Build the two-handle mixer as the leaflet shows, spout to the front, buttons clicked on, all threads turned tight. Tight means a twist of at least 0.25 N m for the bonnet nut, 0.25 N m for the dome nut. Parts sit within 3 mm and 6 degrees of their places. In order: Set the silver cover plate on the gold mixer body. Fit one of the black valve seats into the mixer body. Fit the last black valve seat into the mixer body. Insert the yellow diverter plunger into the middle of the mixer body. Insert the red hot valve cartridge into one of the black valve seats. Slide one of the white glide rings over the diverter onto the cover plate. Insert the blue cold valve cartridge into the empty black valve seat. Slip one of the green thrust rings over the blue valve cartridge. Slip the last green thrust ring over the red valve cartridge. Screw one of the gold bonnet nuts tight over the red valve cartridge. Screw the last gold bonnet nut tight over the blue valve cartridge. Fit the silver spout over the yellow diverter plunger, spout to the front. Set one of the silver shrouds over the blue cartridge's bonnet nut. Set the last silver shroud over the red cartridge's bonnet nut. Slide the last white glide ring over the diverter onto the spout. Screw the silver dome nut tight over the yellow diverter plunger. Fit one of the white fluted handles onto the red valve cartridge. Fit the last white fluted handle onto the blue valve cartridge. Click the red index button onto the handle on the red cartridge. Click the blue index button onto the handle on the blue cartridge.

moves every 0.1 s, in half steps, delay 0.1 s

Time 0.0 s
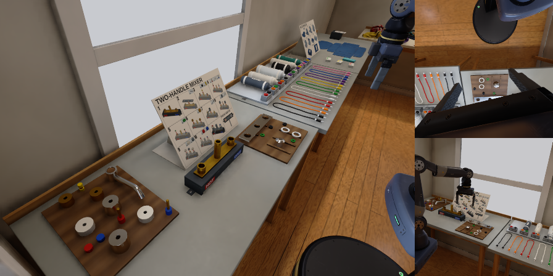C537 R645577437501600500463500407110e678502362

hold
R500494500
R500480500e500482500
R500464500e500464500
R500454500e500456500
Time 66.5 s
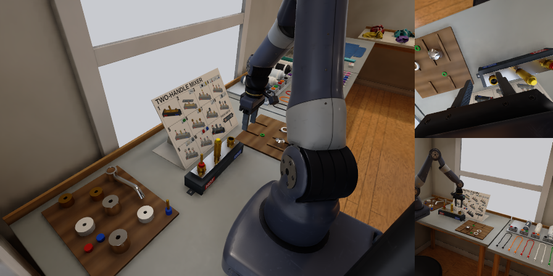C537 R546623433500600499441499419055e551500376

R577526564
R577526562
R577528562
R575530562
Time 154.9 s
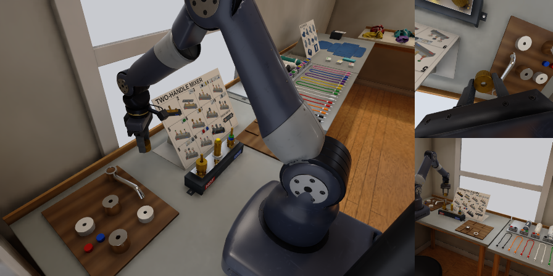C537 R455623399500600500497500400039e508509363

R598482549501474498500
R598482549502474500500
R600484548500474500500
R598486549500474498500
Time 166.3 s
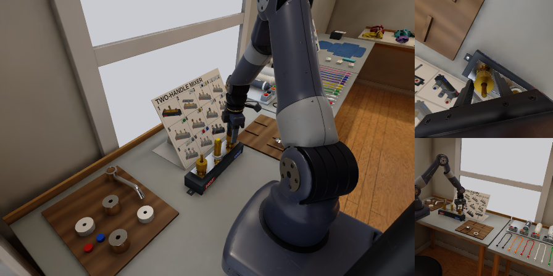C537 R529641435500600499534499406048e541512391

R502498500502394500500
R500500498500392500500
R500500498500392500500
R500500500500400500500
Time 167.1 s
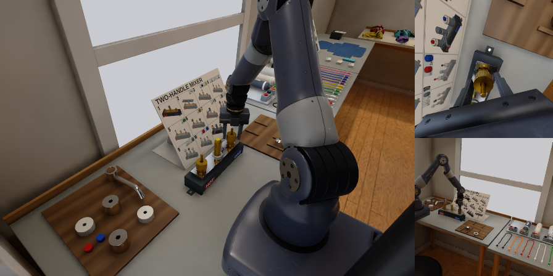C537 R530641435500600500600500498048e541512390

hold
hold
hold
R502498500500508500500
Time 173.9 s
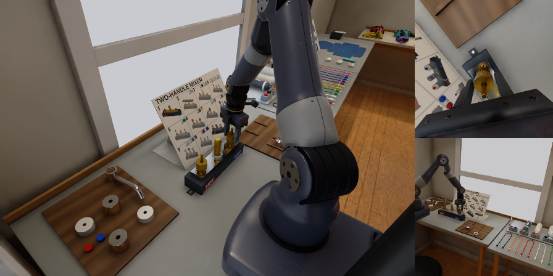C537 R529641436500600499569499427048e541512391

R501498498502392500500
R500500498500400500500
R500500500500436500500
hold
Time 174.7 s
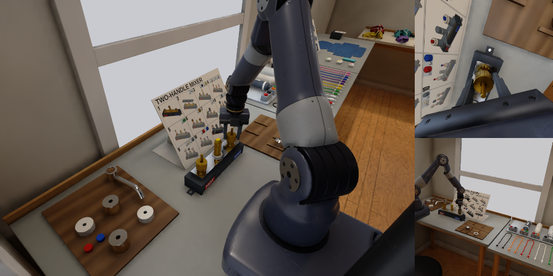C537 R529641435500600500600500499040e541512391

hold
R502500500500508500500
R502500500500546500500
R502500500500586500500
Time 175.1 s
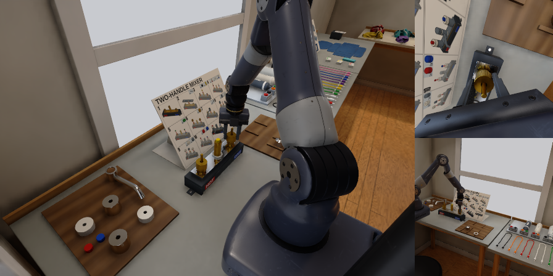C537 R529641435500600500600500492039e541512391

R502500500500604500500
R502500500500608502500
R502500500500608502500
R502500500500608502500
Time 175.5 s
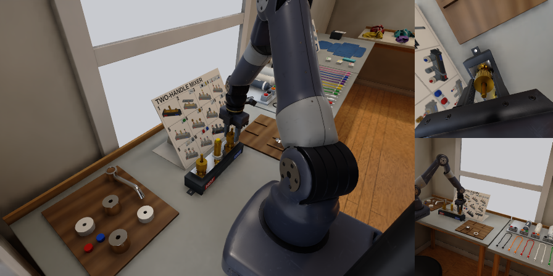C537 R529641435501600500565500424039e541512391

R502500500500608502500
R502500500500608500500
R502500500500608500500
R502500500500606500500
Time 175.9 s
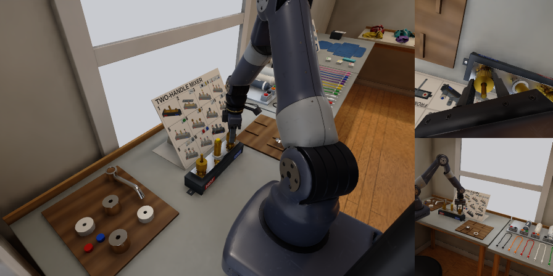C537 R529641435500600500489500401039e541512391

R502500500500608500500
R502500500500608500500
R502500500500608500500
R502500500500606500500
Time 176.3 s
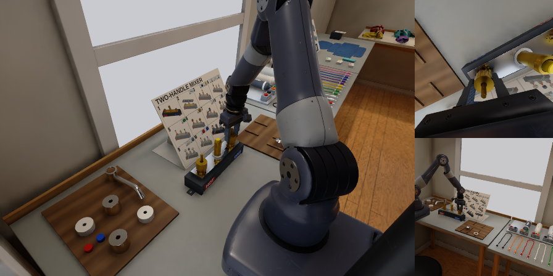C537 R529641435500600500420500440039e541512391

R502500501500606500500
R502500501500608500500
R502500501500608500500
R502500501500606500500
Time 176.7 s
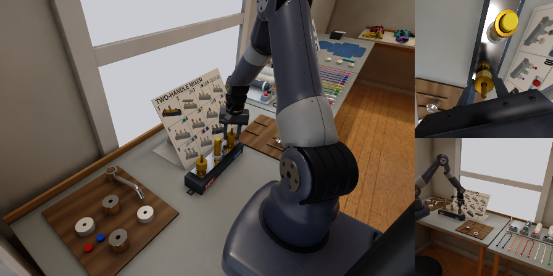C537 R529641435500600500402500517039e541512391

R502500501500608500500
R502500501500608500500
R502500501500608500500
R502500501500606500500
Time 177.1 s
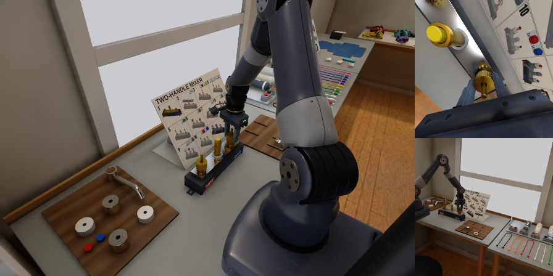C537 R529641435500600500445500584039e541512391

R502500501500606500500
R504500499500608500500
R504500499500608500500
R504500499500608500500
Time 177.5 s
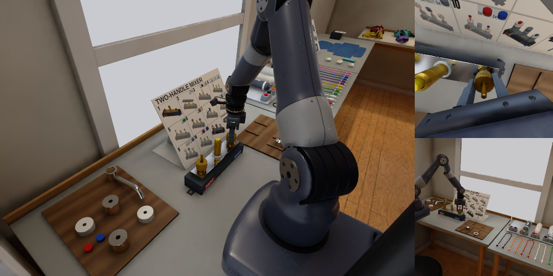C537 R529642435500600500523500597039e541512391

R504500499500608500500
R504500499500600500500
R504500499500562500500
R502500500500522500500
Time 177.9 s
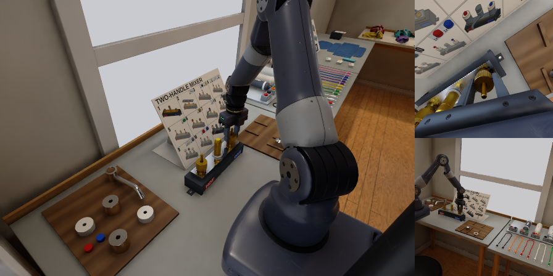C537 R529642435500600500583500555039e541512391

hold
hold
R504500499500498500510
R504500499500498500509
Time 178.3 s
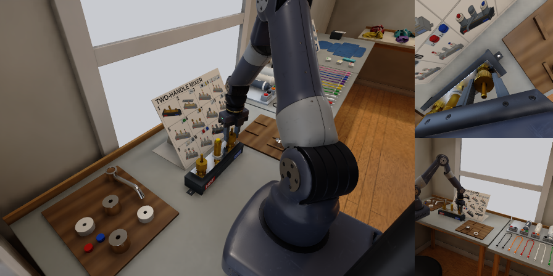C537 R529642435500600500586500551039e540512391

hold
hold
R500498498500492500500
R500498498500456500500
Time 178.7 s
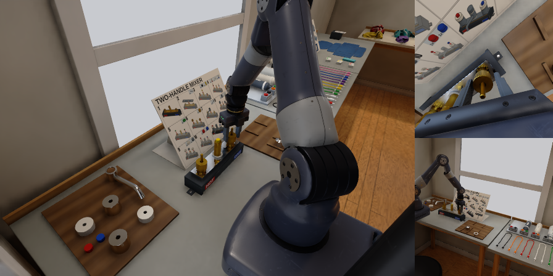C537 R530642435500600500585500553048e541512391

R500498500500416500500
R500500500500396500500
R500500498500394500500
R500498498500394500500
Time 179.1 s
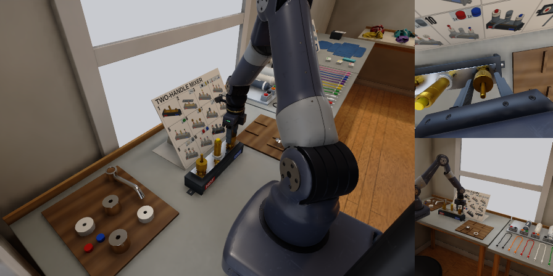C537 R529642435500600500538500593048e541512391

R500498500500394500500
R502500500500392500500
R502500500500392500500
R500498498500394502500
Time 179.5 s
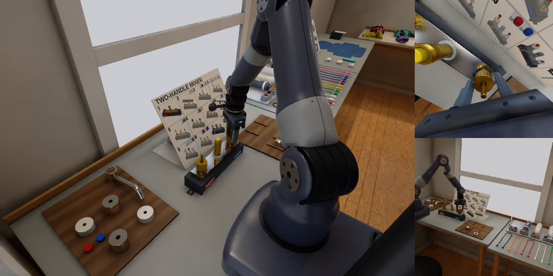C537 R529642435501600500459501591048e540512391

R500498498500394500500
R502500500500394500500
R500500500500392500500
R500498498500394500500
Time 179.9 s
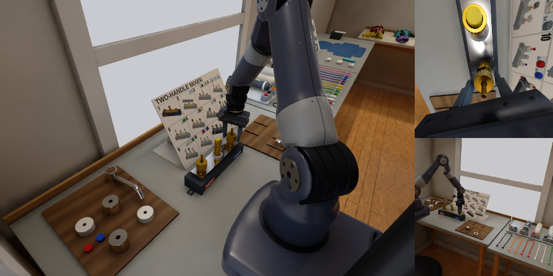C537 R529642436500600500406500534048e541512391

R500498498500392500500
R502500500500394500500
R502500500500394500500
R502498500500394500500
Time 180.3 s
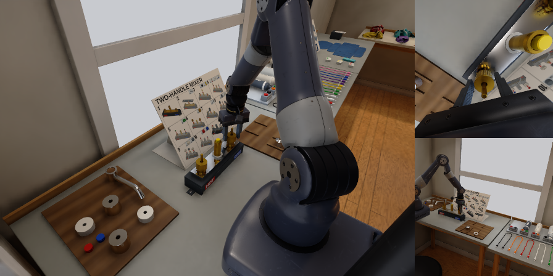C537 R529642435500600500411500455048e541512391

R500498498500394500500
R500500498502394500500
R500500498502394500500
R502498500500394500500
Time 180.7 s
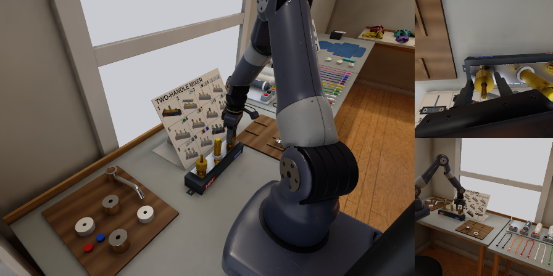C537 R529642435500600500471500404048e541512391

R502498500500394500500
R500500500500394500500
R500500498500392500500
R500500498500392500500
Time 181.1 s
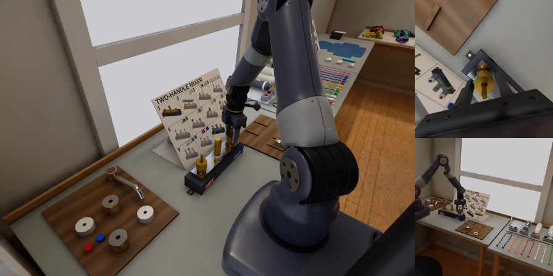C537 R529642436500600500550500413048e541512391

R502498500500402500500
R502498500500440500500
R500498500502478500500
R500500498
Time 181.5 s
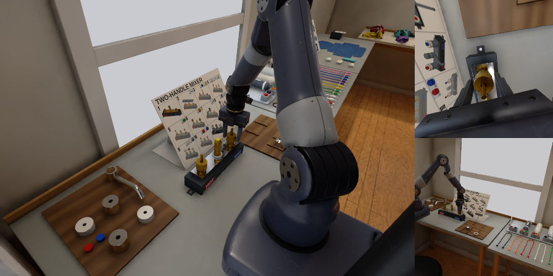C537 R530642436500600500589500454048e541512391

R500500498500500500480
hold
hold
hold
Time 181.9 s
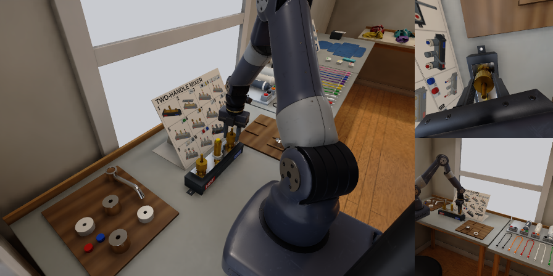C537 R529642435500600500589500455039e541512391

R502498500500508500500
R502498500500546500500
R502500500500586500500
R502500500500602500500
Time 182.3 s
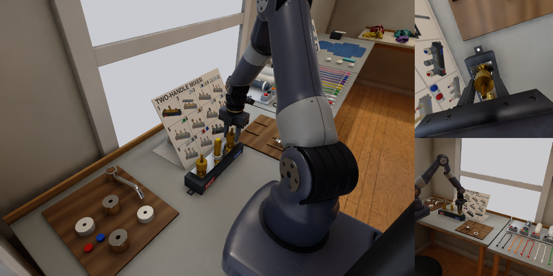C537 R529642435500600500576500435039e541512391

R502500500500604500500
R502500500500606500500
R500500500500606500500
R500500500500606500500
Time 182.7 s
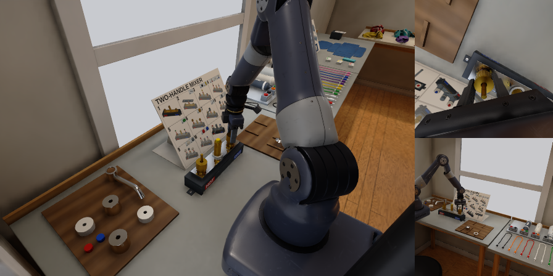C537 R529642435500600500506500400039e541512391

R500500500500606500500
R500500500500606500500
R500500500500606500500
R502500500500604502500
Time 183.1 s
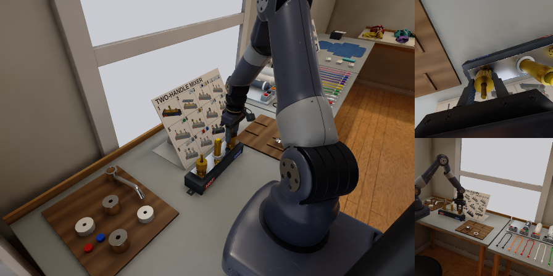C537 R529642435500600500432500426039e540512391

R502500501500606500500
R502500501500606500500
R502500501500606500500
R502500501500608500500
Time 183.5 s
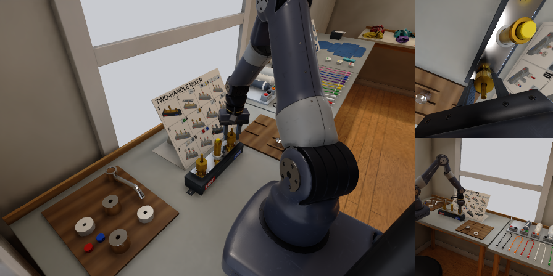C537 R529642435500600499400500497039e540512391

R502500501500600500500
R502500501502564500500
R502500500502524500500
hold
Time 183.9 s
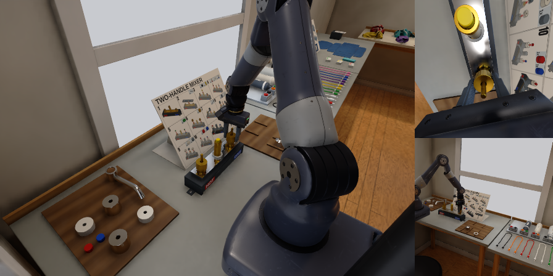C537 R529642436500600500414500551040e541512391

hold
R501500498500504500513
hold
hold
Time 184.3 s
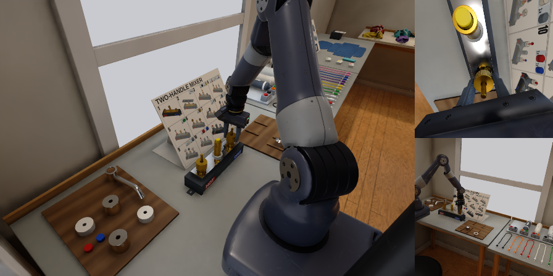C537 R529642435500600500414500552044e541512391

hold
R500492500
R500482498498500500500
R500470498
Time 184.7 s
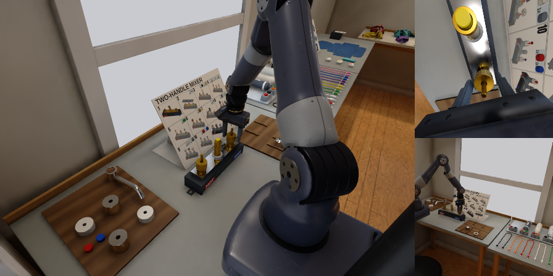C537 R529641435500600500415501553052e541512391

R502458500
R490448494500496500503
R471442480500488500500
R448448465500478500500
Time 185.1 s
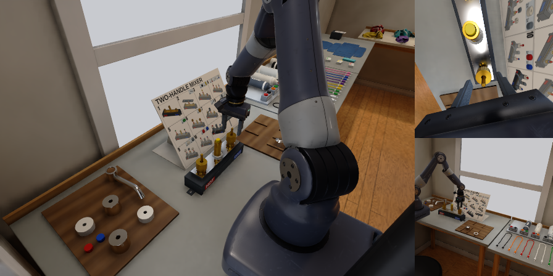C537 R528631434500600499414501550055e542508385

R427462452500470500500
R411476447500464500500
R405486447500462500500
R405494449500464502500
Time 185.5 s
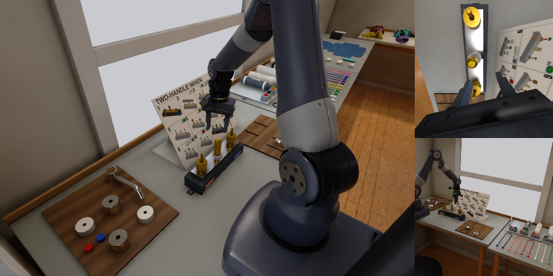C537 R511624424501600500404501528055e536502375

R404498453499464502500
R403502455498462500500
R403506457500462500500
R402508460500464502500
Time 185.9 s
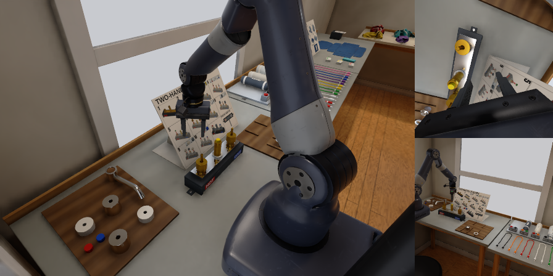C537 R489624414501600500400501500055e526503370

R402512462499464502500
R401514464499462502500
R400514468500462502500
R398516471500464500500
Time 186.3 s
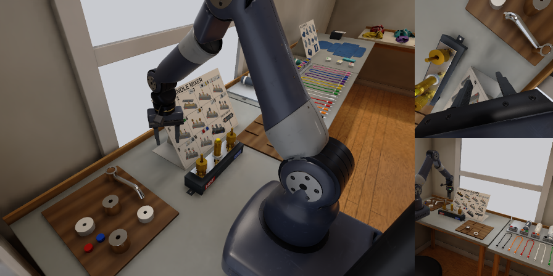C537 R467627406500600500404500472055e514507368

R399520473500464500500
R400524477500462502500
R398526477500462502500
R399530481499464502500
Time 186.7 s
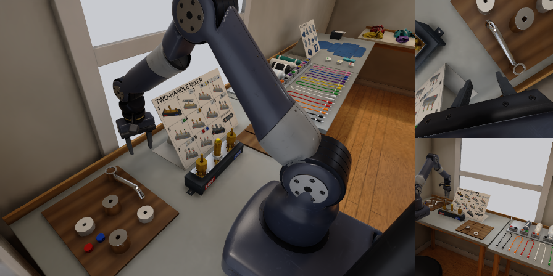C537 R444631401501600500416501446055e500517367

R402534484499466502500
R413538488500470500500
R430538490500476500500
R452536495500482502500
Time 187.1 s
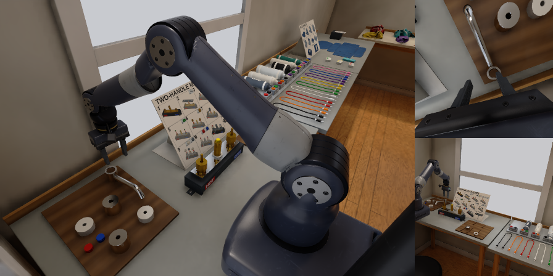C537 R423640398501600500432501427055e487532366

R475528498500490502500
R492518500500496502500
hold
R502500500
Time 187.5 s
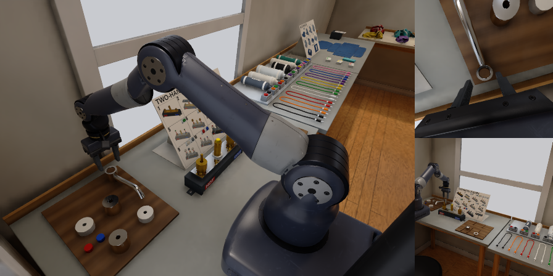C537 R418645397501600500437500422055e481541366

hold
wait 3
R504496501
hold
R502498501
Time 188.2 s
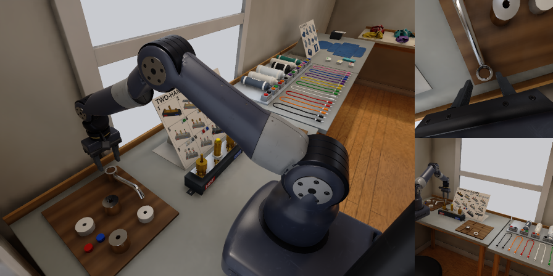C537 R418645397500600500437500422055e482541366

hold
hold
R504512493500498500500
R505528488
R504540491500498500500
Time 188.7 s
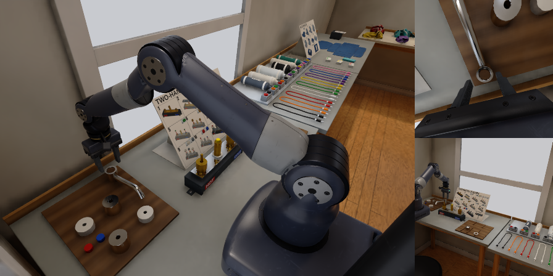C537 R418647396501600500437500422055e481541366

R503542497
R504538499
R502530500
R502520500
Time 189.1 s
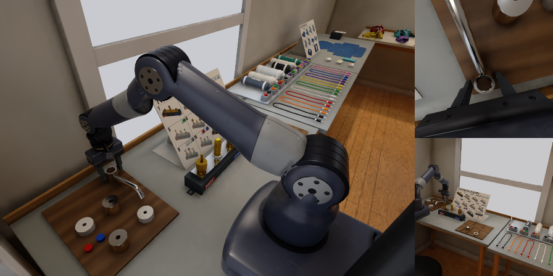C537 R419656396501600500438500422055e479546367

R502512500
hold
hold
R502498500500500500474
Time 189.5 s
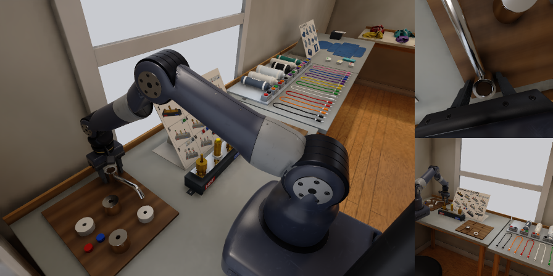C537 R418659396501600500438500422055e478548367

hold
hold
hold
R502498501
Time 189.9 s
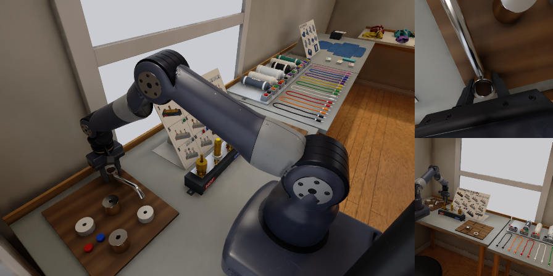C537 R418659396501600500438500422041e478548367

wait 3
R502486501
R502474501
R502460501
R502450501
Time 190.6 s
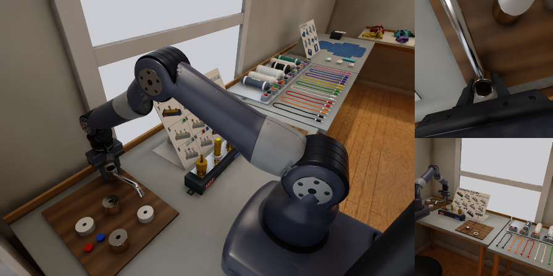C537 R418656396501600500438500422041e479547367

R502442500
R504442501
R519438504
R539430507
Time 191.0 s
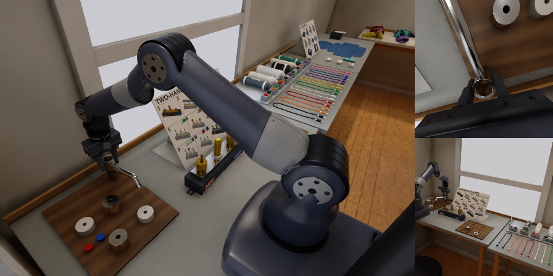C537 R419644396500600500438500422041e482539366

R562428512500498500500
R582438517
R593448519
R597456520
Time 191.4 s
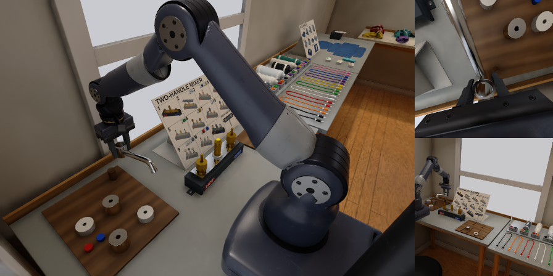C537 R434630399500600500439500421041e492524365

R602462521500498498500
R604466522
R604470522500498498500
R606472520
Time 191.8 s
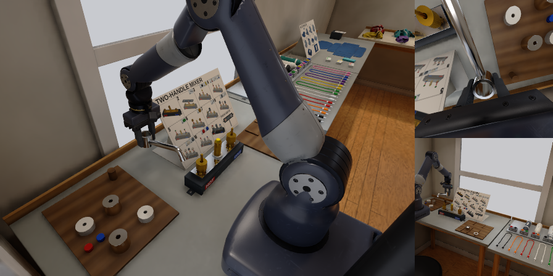C537 R456622403500600500440500420041e506511365

R606476520500498498500
R606480522
R604484522500498500500
R606486522
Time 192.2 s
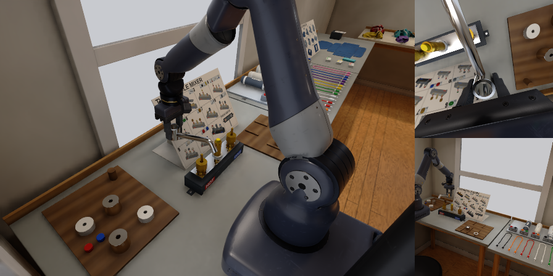C537 R478618408500600500441500419041e521502364

R608490521500498498500
R606496522
R602506521
R595514520500498498500
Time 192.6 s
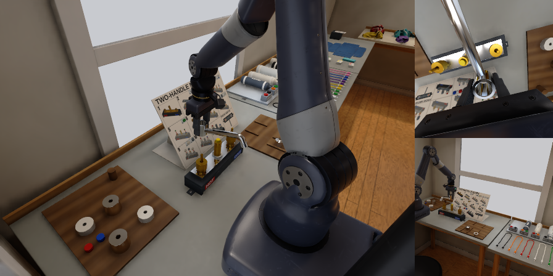C537 R502617413500600500442500418041e533497364

R569528514
R539540509
R517538504
R506526501
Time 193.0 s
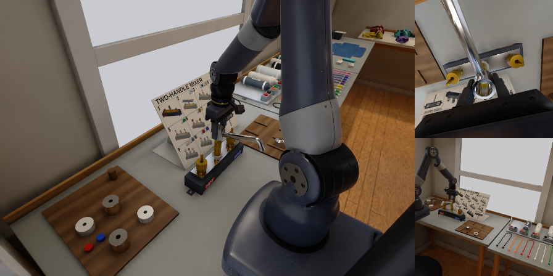C537 R515624415500600500443500418041e538498368

R502512500
hold
hold
hold
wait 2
